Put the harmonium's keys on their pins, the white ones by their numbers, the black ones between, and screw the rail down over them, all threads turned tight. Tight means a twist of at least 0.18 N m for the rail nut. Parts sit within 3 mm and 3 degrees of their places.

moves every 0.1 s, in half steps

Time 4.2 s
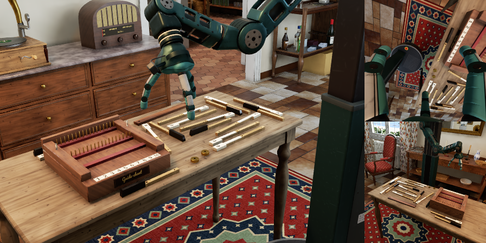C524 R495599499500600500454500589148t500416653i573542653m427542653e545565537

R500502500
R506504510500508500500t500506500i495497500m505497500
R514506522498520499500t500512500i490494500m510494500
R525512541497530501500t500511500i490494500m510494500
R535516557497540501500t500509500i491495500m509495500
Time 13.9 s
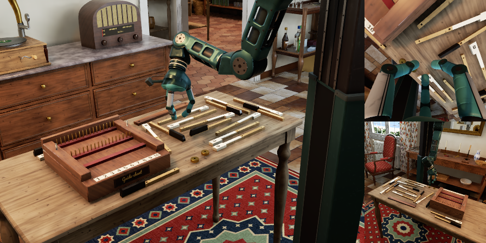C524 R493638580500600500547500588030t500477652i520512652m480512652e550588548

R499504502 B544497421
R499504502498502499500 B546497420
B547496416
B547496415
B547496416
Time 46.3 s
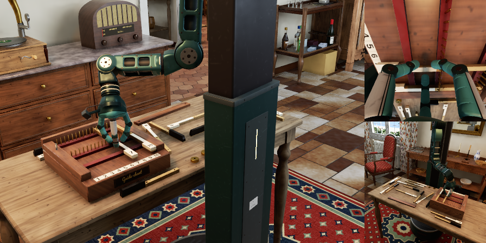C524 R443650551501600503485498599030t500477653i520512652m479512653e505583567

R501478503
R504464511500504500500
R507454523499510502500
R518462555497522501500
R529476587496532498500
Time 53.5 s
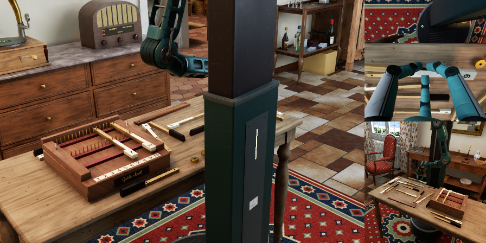C524 R548659588501600500402501483015t500484652i510506653m483510653e482577547

R500490500
R500498500
hold
hold
R493498519498506504500
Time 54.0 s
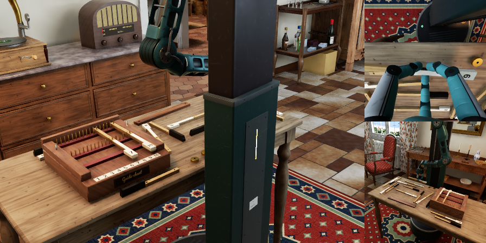C524 R548657588501600500402501483015t500484652i510506653m483510653e482577546

R485496540497516505500
R478494560496524505500
R467494573495530506500
R448492584493532505500
R429492588492530503500
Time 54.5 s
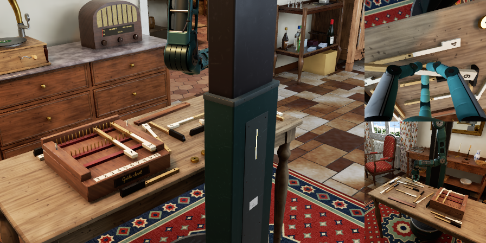C524 R538655606496600496400496507015t500484652i510506653m483510653e499581548

R407490577496520498500
R390486562500508496500
R381484540500492496500
R379482521502480496500
R383480503503472499500
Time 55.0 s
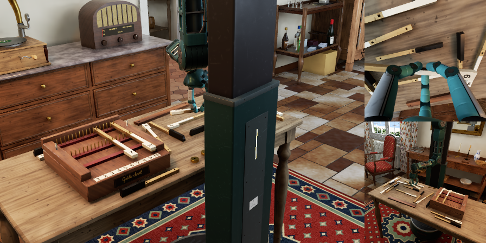C524 R509650619502600496400502504015t500484652i510506653m483510653e509583559

R386480492502464501500
R393480482499458502500
R399480474498454504500
R406480464497452505500
R413482456497448505500
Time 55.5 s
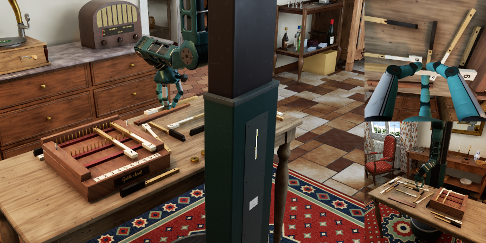C524 R482644613503600498406502465015t500484652i510506653m483510653e511583562

R420484450498446504500
R427486445496444503500
R434488439496444503500
R441492434496442503500
R449494426499442502500
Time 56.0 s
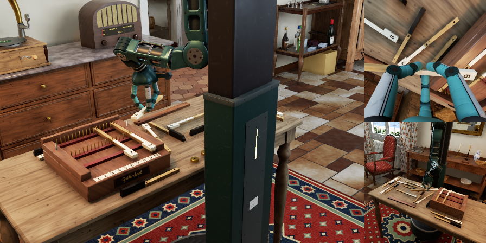C524 R464640598503600499435501424015t500484652i510506653m483510653e513583564

R456496421499442502500
R465496416499442502500
R472496415499442502500
R481498415500442504500
R486500418499440506500
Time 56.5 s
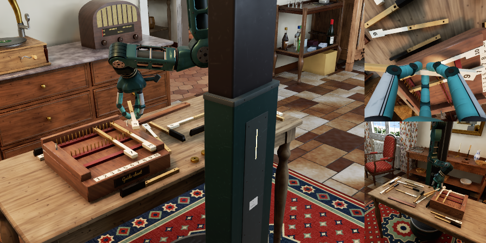C524 R456638576501600502480502402015t500484652i510506653m483510653e516583568

R491504422499440506500
R495508429500444504500
R497514443500452504500
R498522459501464503500
R498532477499480502500
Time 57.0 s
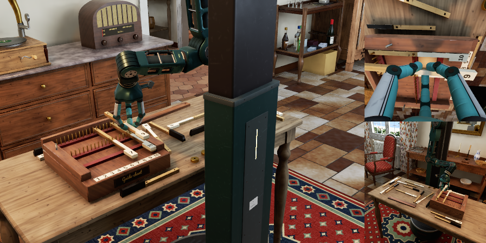C524 R454641561496600503522504402015t500484652i510506653m483510653e518582572

R499536493
R500524500
R502510501
hold
hold
R498504499500498500500
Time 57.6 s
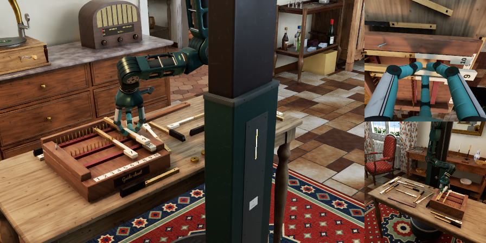C524 R454645560496600502523503403015t500484652i510506653m483510653e518582573

R496508498
R496508498
R498508499
R500510500
R500512500
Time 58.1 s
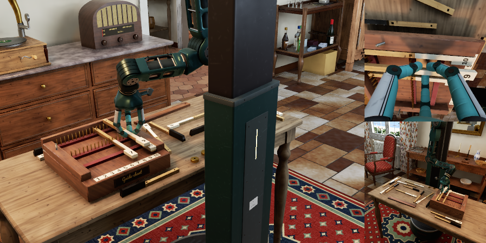C524 R454647560496600502524503403015t500484652i510506653m483510653e518582572

R500514500
R500516500
hold
hold
hold
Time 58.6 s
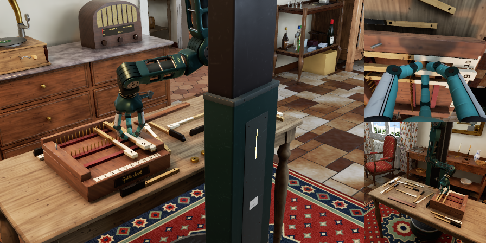C524 R454649560496600502524503403015t500484652i510506653m483510653e518582572

hold
Rt500499500i501500499m502499499
Rt500495500i506503499m500500499
Rt500493500i510506500m498501499
Rm497502499
Rm498501500
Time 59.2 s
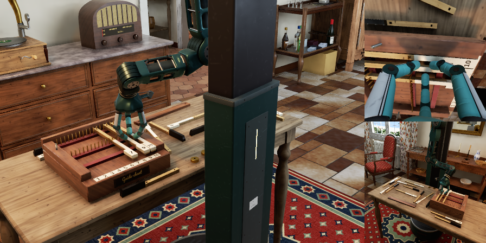C524 R454649560496600502524503403024t500479652i516509652m482511652e518582572

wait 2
R500502500
R500500500
R500496500
R500488500
R499480502
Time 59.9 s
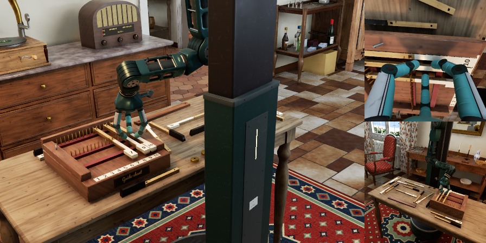C524 R454647560496600502524503403030t500477652i520512652m480512652e518582572

R502468510501508498500
R502460523499518497500
R501466545497536496500
R504478566495554496500
R506488579495562496500
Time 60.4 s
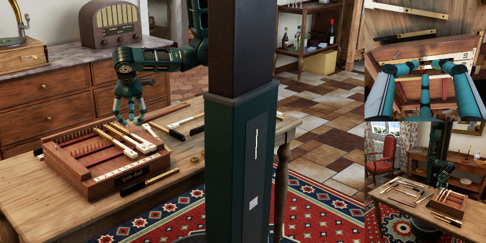C524 R454639569499600501499501400030t500477652i520512652m480512652e518582570

R510496585497564496500
R515506585499564497500
R521520581500564500500
R525538572502564501500
R530552566503564499500
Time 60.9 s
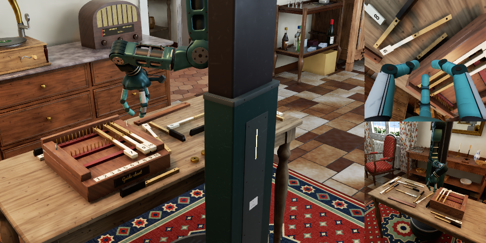C524 R459642590499600498444498417030t500477652i520512652m480512652e515583565

R531562555503560499500
R530564548503554499500
R526560539503546499500
R519552529503536499500
R513540520503526499500
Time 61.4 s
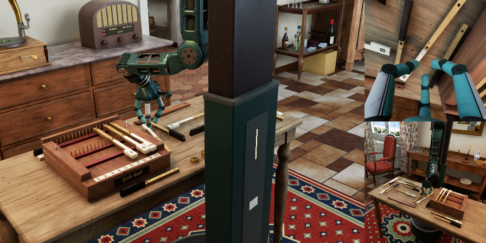C524 R467657602500600499413499451030t500477652i520512652m480512652e509583566

R508532511503516499500
R505518504500508500500
R499508502500502500500
hold
R500502500
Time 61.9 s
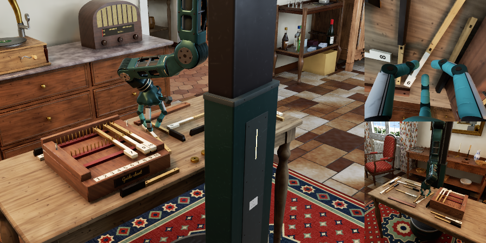C524 R468661603500600500409500458030t500477652i520512652m480512652e507583567

R500504500
R502518501
R501532503
R501538503
R499536502
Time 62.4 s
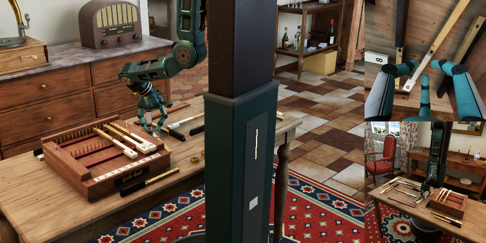C524 R468665604500600500409500458030t500477652i520512652m480512652e505583568

R498528499
R500518500
R500510500
hold
hold
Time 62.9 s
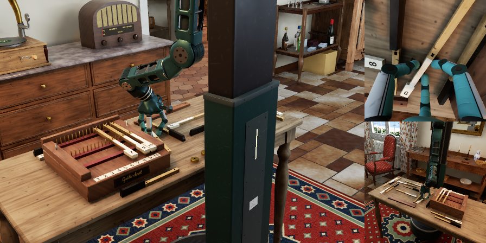C524 R468670604500600500409500458030t500477652i520512652m480512652e504583568

Rt500502500i498499500m502499500
Rt500504500i496497500m504498500
Rt500504500
Rt500504500i495497500m504498500
Rt500504500i495497500m504498500
Rt500504500i495497500m504498500
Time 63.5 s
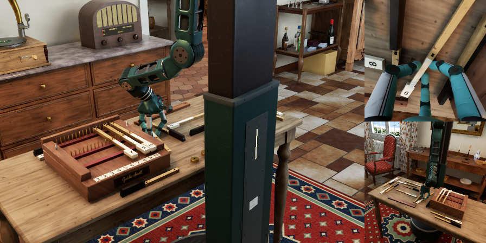C524 R468670604500600500409500458019t500482652i515509653m484509653e504583568

Rt500499500i500500499m504497500
Rm505497500
Rm505497499
Rm503498499
Rt500504498i497498499m502499498
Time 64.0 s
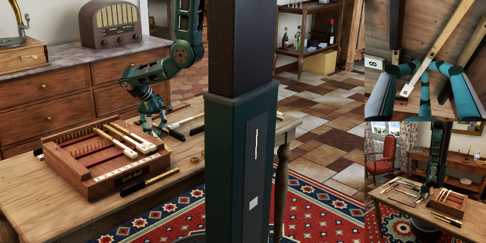C524 R468670604500600500409500458017t500480653i515508652m489507653e504583568

hold
Rt500504499
R500498500t500503500i499499500
R500492500
R500480500t500503499
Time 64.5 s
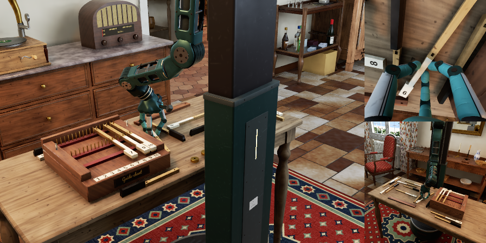C524 R468669604500600500409500458015t500481653i513508652m488507652e504583568

R500470500
R500462500
R500460500
R500466500
R500476500
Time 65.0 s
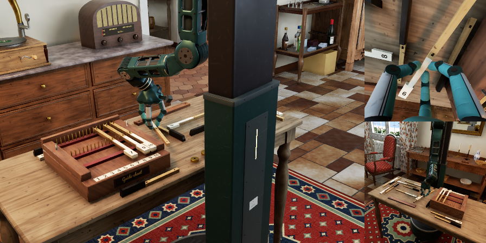C524 R468659604500600500409500458015t500481653i513508652m489507652e508583566

hold
R500498500
hold
hold
R498480499500498500500
R492456498500496504500
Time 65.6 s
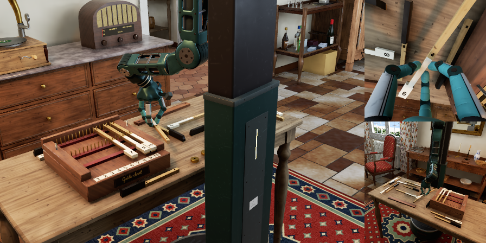C524 R468656604500600500410500457015t500481653i513508652m489507652e508583566

R475440497496494513500
R461438492490492524500
R448440488487500536500
R442448483484514541500
R439466479485534540500
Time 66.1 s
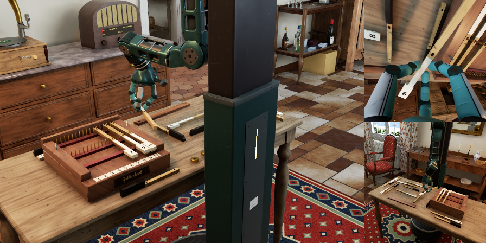C524 R458641602479598494412479457015t500481653i513508652m489507652e512583564

R441484476490550535500
R448498470491560527500
R451502468490564520500
R459504465489568514500
R466504464489570510500
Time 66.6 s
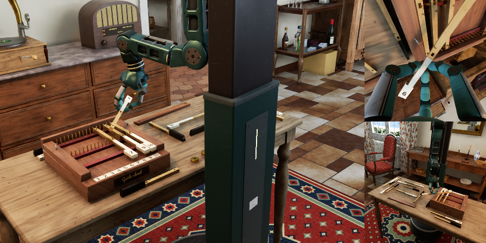C524 R443637595453588504412453504015t500481653i513508652m489507652e513583564

R476504462487572505500
R481502462482572500500
R484502459479570497500
R486502460478568491500
R489502459476566486500
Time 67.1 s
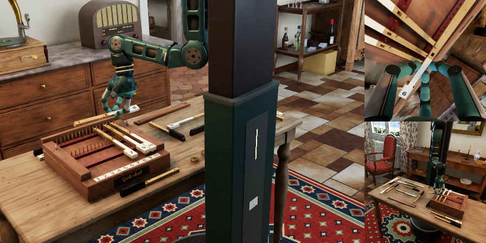C524 R437637584461590520434457562015t500481653i513508652m489507652e511583566

R491502460473566482500
R493502459470564479500
R495502460467562475500
R497502456469562476500
R498500453473562478500
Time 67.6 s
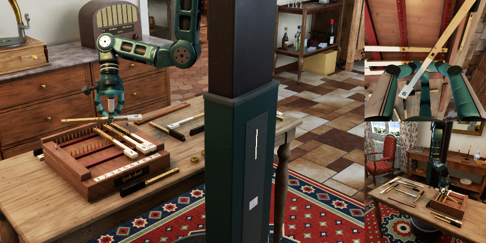C524 R435637573488599511478487597015t500481653i513508652m489507652e502583568

R501500447481564484500
R505500444489566490500
R508502442495568496500
R511502441500570500500
R515506447501568503500
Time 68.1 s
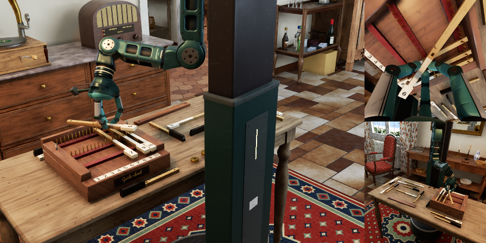C524 R436637557501600501542498591015t500481653i513508652m489507652e509583566

R517512455501562507500
R518520467499550511500
R517526479496536513500
R511534492497520512500
R505536498
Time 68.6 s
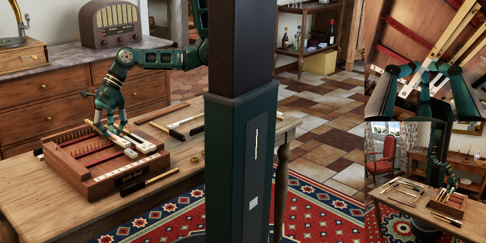C524 R440642549494600501574504567015t500481653i513508652m489507652e522582569

R500524500
hold
hold
hold
R502504501498500499500
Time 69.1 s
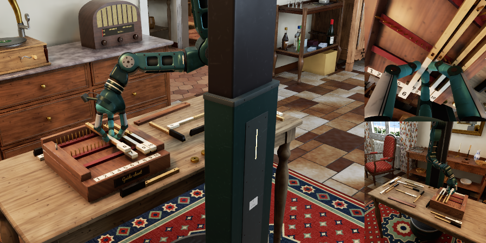C524 R440645549493600501574505567015t500481653i513508652m489507652e523582569

R500508500
R500508500
R500508500
R500510500
R500512500
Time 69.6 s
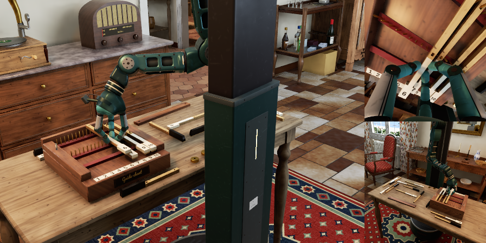C524 R440647549493600500574505567015t500481653i513508652m489507652e522582568

R500514500
R500516500
hold
hold
hold
Rt500502499m501499500
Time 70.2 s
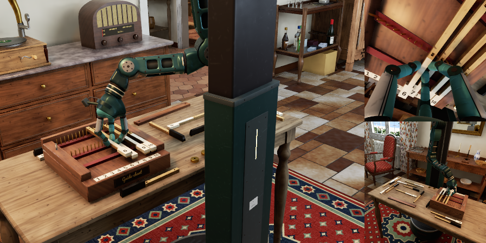C524 R440649549493600500574505567015t500481653i513508652m489507652e522582568

Rt500499500i499500500m501500500
Ri501501500m499501500
Rt500498500i502501500m498501500
Rt500498500i503502500m497502500
Rt500497500i503502500m497502500
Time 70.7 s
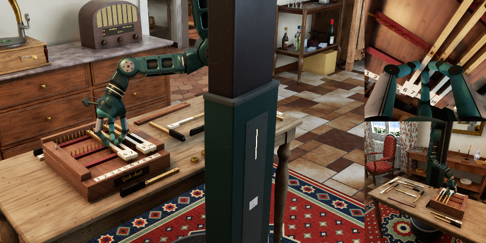C524 R440649549493600500574505567019t500479653i515509652m487508652e522582568

Ri505503500m493504500
Rt500499499
hold
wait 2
R500502500
R500500500
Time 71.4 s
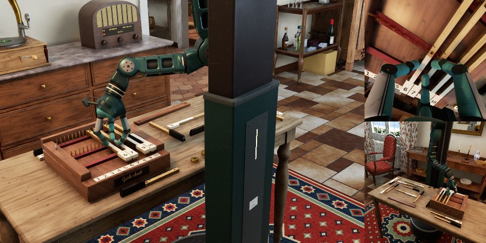C524 R440649549493600500574505567029t500477652i520511652m481511652e522582568

R500498500
R500494500
R500484500
R499474506500500496500
R496466518502498487500
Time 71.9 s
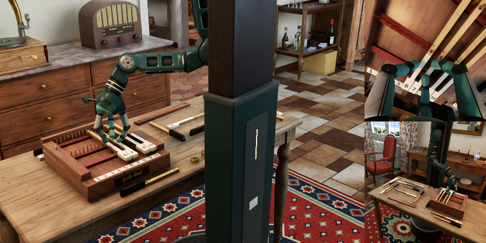C524 R440645549494600500574504567029t500477652i520511652m480511652e522582568

R495466547502496481500
R501474585502494479500
R514486613498496481500
R528494625494502488500
R543502627494508495500
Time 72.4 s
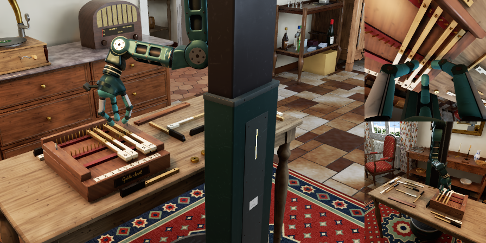C524 R444639572509600498573495569030t500477652i520511652m480511652e514583564

R555506625494514499500
R564510615496520500500
R573516606499524502500
R579522598501530503500
R589526587499534502500
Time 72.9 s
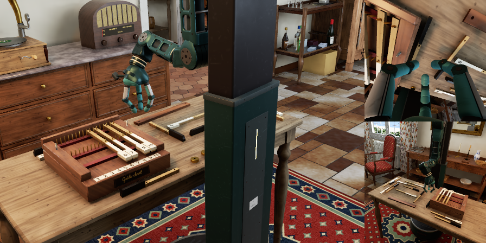C524 R461641601506599492584499554030t500477652i520511652m480511652e511583561

R596530573499538502500
R603532559501542503500
R606532542504546502500
R607532527504550500500
R606530511505552498500
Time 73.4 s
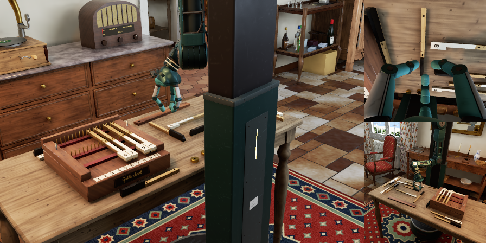C524 R488648614499600491598503517030t500477652i520511652m480511652e507583557

R605528500506554496500
R604526488507554495500
R603524481508556493500
R602524474506556492500
R602524469505556494500
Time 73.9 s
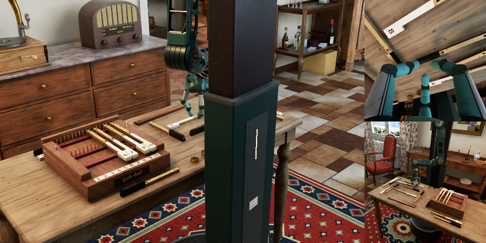C524 R515654611498600497595501469030t500477652i520511652m480511652e498582553

R599524466503554495500
R597524465502552496500
R586524468502546496500
R571522472502540496500
R557520479499532497500
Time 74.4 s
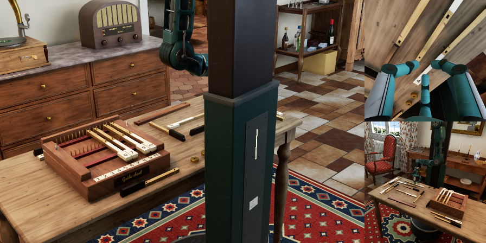C524 R538659602499600500573501431030t500477652i520511652m480511652e496582561

R541516484499522497500
R525512490499514497500
hold
R503504499500502500500
hold
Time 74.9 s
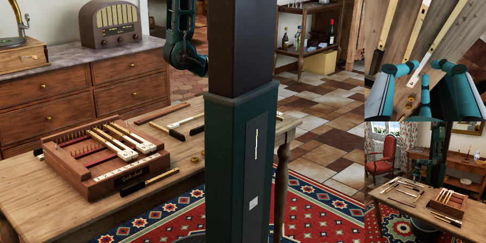C524 R544661600500600500564500423030t500477652i520511652m480511652e498583563

hold
R500518500
R501534498
R503538499
R502534501
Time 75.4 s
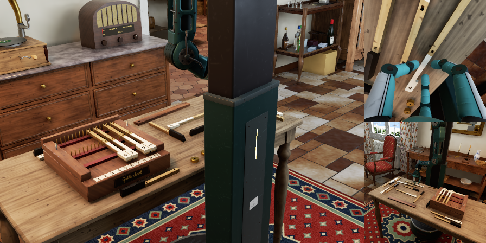C524 R544666600500600500564500423030t500477652i520511652m480511652e500583564

R499526502
R500518500
R500510500
hold
hold
hold
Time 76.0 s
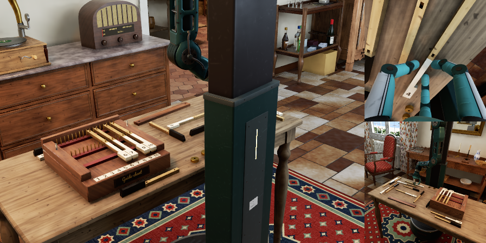C524 R544670600500600500564500423030t500477652i520511652m480511652e501583564

Rt500505500i496498500m504498500
hold
Rt500505500m504498500
Rt500505500i496498500m504498500
Rt500505500i496498500m504498500
